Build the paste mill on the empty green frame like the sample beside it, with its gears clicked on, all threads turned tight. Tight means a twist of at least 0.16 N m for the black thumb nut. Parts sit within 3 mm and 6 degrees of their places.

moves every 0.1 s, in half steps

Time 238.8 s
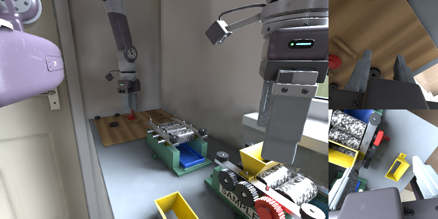C516 R537524301501600500456501410094e501407294 L464550421500600500463500407039e444428405

L457508569501462502500
L457508569501462502500
L457508569503462501500
L457508569503464501500
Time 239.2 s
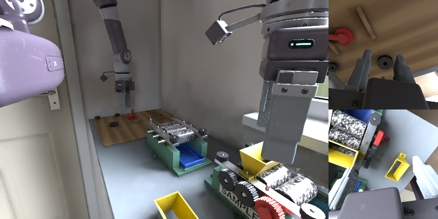C516 R537524301501600500456501410094e501407294 L455552436500600499491499400039e438431415

L457508569501464502500
L456508567501462502500
L457508569503462501500
L457508569503462501500
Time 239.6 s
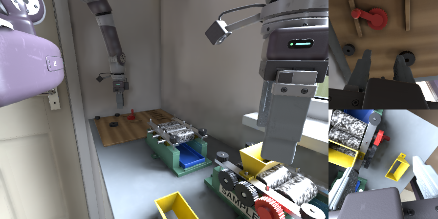C516 R537524301501600500456501410094e501407294 L445554451500600499519499402039e431435423

L457508566501462502500
L461516561501466502500
L467526552503472501500
L480530532502484499500
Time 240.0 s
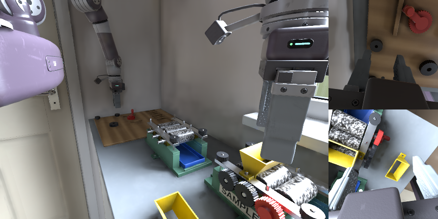C516 R537524301501600500456501410094e501407294 L438557463500600499541499409039e425441431

L493528512502494499500
L498516501
hold
hold
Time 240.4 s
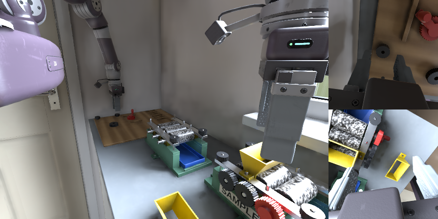C516 R537524301501600500456501410094e501407294 L436562466500600500546500411039e424445432

hold
hold
hold
L501498497
hold
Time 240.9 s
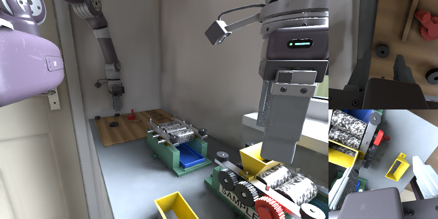C516 R537524301501600500456501410094e501407294 L436562466500600500546500411039e424445432

L499498496
hold
L499498498
hold
L499502498
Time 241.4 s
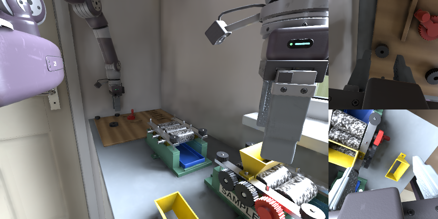C516 R537524301501600500456501410094e501407294 L436562466500600500546500411039e425445432

L500510500
L498522501500498500500
L498532501
L498532501
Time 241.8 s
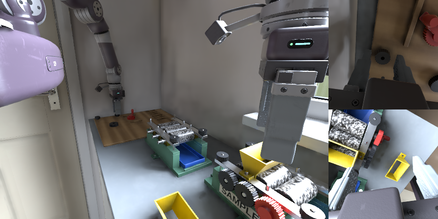C516 R537524301501600500456501410094e501407294 L436567466500600500546500411039e425450434

L497524499
L499514498
L499504498
hold
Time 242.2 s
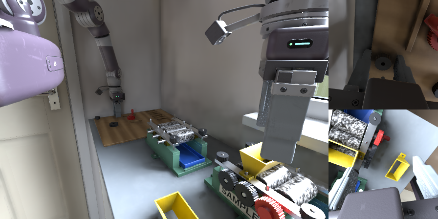C516 R537524301501600500456501410094e501407294 L436571467500600500547500411039e425453434

L499498498500500500475
hold
hold
hold
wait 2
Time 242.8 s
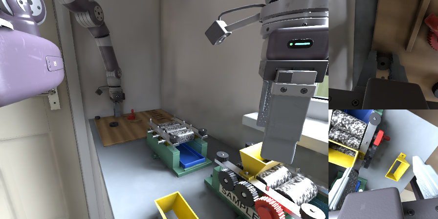C516 R537524301501600500456501410094e501407294 L436571467500600500547500411023e425453434

L501486497
L505476492500498500500
L520474480500490500500
L538474463500482500500
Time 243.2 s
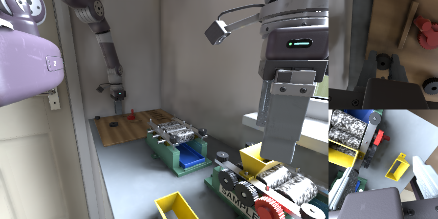C516 R537524301501600500456500410094e501407294 L439567464500600500551500414023e426449433

L556470447500474500500
L568468436500468500500
L572466431500466500500
L572466434499466498500
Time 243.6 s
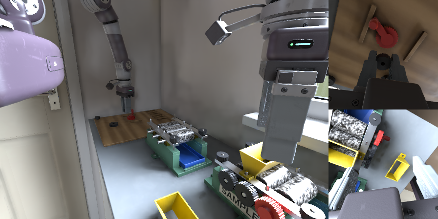C516 R538524301501600500456500410094e501407294 L454560450500600501570501429023e436442424

L573466433497466499500
L572466431497466499500
L573466433499466498500
L573468433499466498500
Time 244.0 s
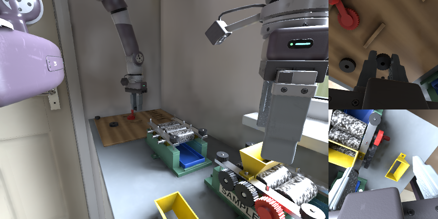C516 R537524301501600500456500410094e501407294 L471553436500600501586501449023e446435414

L573468433499466498500
L572468434498466501500
L574466435498466501500
L573466433499466498500
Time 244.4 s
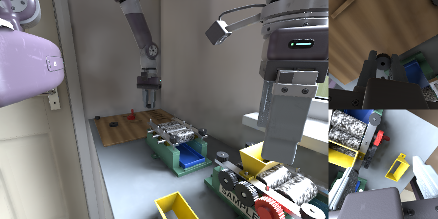C516 R538524301501600500456501410094e501407294 L487546421499600501596501473023e454431403

L573466433499466498500
L572466434499466498500
L573468436499466498500
L569470438499468498500
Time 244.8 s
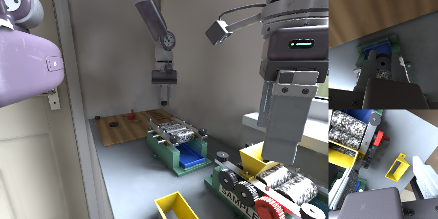C516 R538524300501600500456501410094e501407294 L503539407500600500600500498023e461429392

L557474448499474498500
L542482463500480500500
L523498480500488500500
L509510492
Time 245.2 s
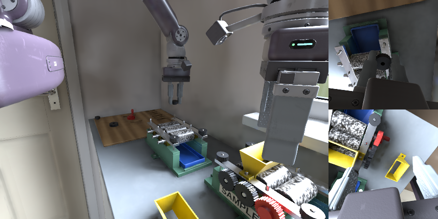C516 R538524300501600500456501410094e501407294 L511537400499600500599501511023e465429387

L501508497
L497502499499500498500
hold
hold
hold
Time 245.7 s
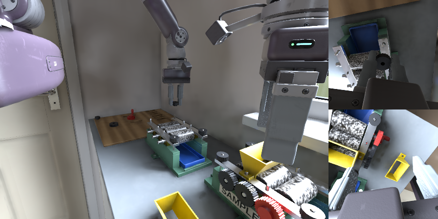C516 R538524300501600500456501410094e501407294 L512538400500600500599500511023e465430387

hold
L497500502
hold
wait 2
L497508502
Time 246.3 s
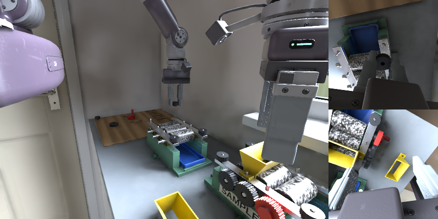C516 R538524300501600500456501410094e501407294 L512538400500600500599500511023e465430387

L497520502
L497528502
L497532502
L497526502
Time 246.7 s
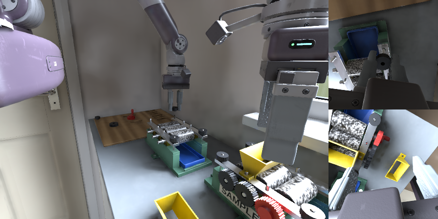C516 R538524300501600500456501410094e501407294 L511544400500600500599500511023e467435388

L498518501
L497514499
L494516499
L497516499
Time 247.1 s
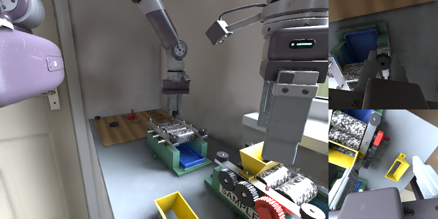C516 R538524300501600500456501410094e501407294 L511548400500600500599500511023e468438388

L498514501
L498508501
hold
hold
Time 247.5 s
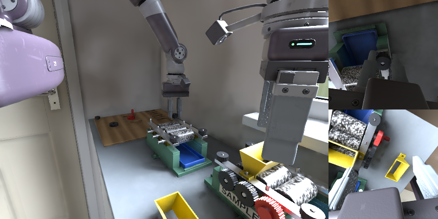C516 R537524300501600500456501410094e501407294 L511550400500600500599500511023e469439388

hold
L497500499500534500500
L497500499500568500500
L496500501500588500500
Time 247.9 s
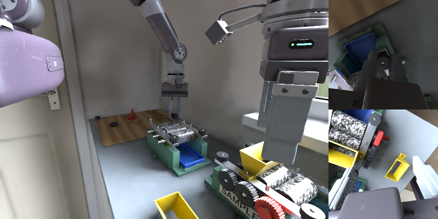C516 R538524300501600500456501410094e501407294 L512550400500600500598500478023e469439388

L496500501498600501500
L496500501498604501500
L496500501500600500500
L496500501500576500500
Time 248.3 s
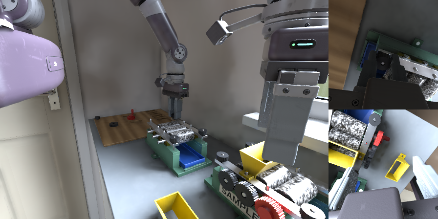C516 R538524300501600500456501410094e501407294 L512550400500600500562500422023e469439388

L496500501500550500500
L496500501500538500500
L496500501498534501500
L496500501500534500500
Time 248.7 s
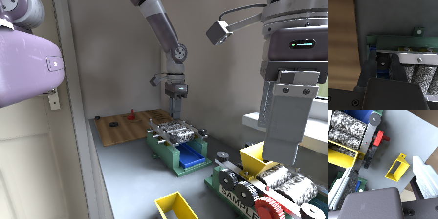C516 R538524300501600500456501410094e501407294 L512550400500600500530500405023e469439388

L496500501500540500500
L497500502498564501500
L497500502500590500500
L497500502500602500500
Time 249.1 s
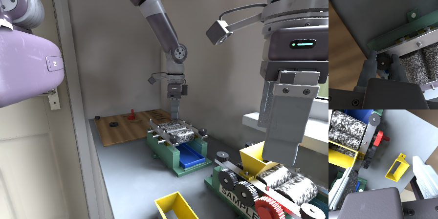C516 R538524300501600500456501410094e501407294 L512550400500600500476500403023e469439388

L497500502500604500500
Re503502501 L497500502500604500500e496508498
L495500503500606500500
L495500503500606500500
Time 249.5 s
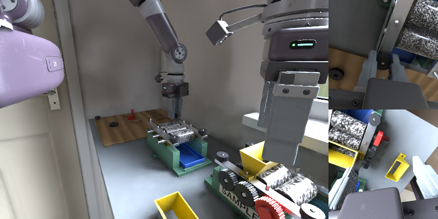C516 R538524300501600500456501410094e501407294 L512550400500600500419500441023e468440388

L497500502500604500500
L497500502500604500500
L497500502500604500500
L498500504500606500500
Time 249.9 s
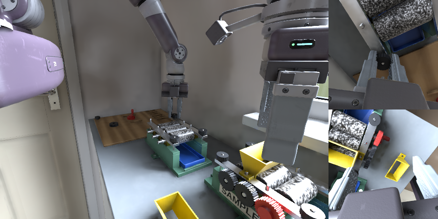C516 R538524300501600500456501410094e501407294 L511550400500600500404500527023e468440388

L498500504500604500500
L498500504500592500500
L498500504500580500511
L498500504498546501500
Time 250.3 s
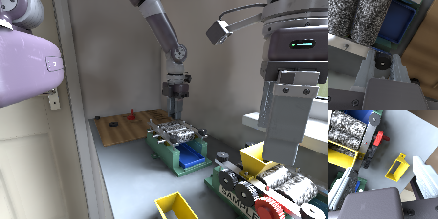C516 R538524300501600500456501410094e501407294 L511550400500600500436500577028e468440388

hold
L498498501499502498500
hold
hold
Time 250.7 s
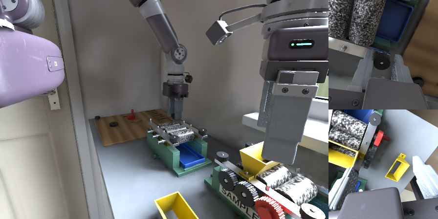C516 R538524300501600500456501410094e501407294 L511550401500600500442500581034e468440388

hold
hold
L497498499500466500500
L497498499500428500500
